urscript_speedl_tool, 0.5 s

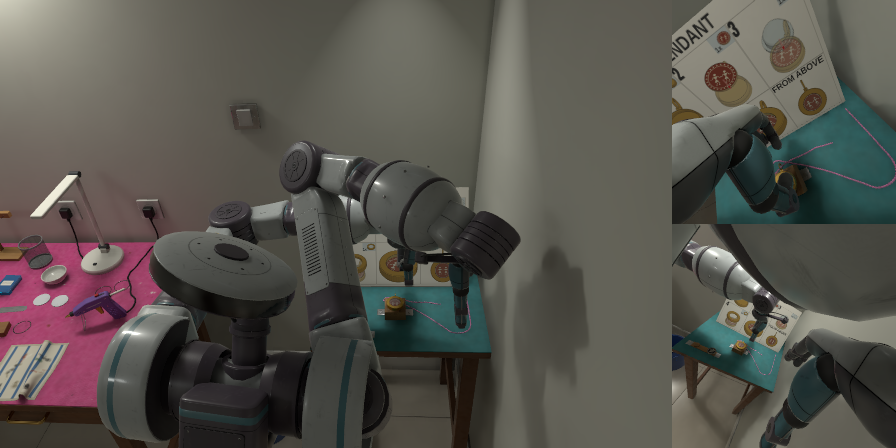R 194 763 751, 0 100 0, 19 0 98, 119, tips 21 -14 152, 30 130 154, 6 130 155. L 125 1037 1084, -2 94 -34, -5 -34 -94, 27, tips 24 -25 133, 25 -91 135, 9 -55 92. Base. Camera 1145, -5 60 80, 100 8 0

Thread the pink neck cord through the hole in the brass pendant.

speedl(in_tool([0.000, 0.000, 0.000, 0.00, 0.00, 0.00]), a=5) # right
rq_move(0) # right
set_thumb([0.000, 0.000, 0.000]) # right
set_index([0.000, 0.000, 0.000]) # right
set_middle([0.000, 0.000, 0.000]) # right
speedl(in_tool([-0.078, 0.024, -0.048, -0.21, -0.02, 0.05]), a=5) # left
rq_move(196) # left
set_thumb([0.000, 0.000, 0.000]) # left
set_index([0.000, 0.000, 0.000]) # left
set_middle([0.000, 0.000, 0.000]) # left
set_base([0.000, 0.000, 0.000])
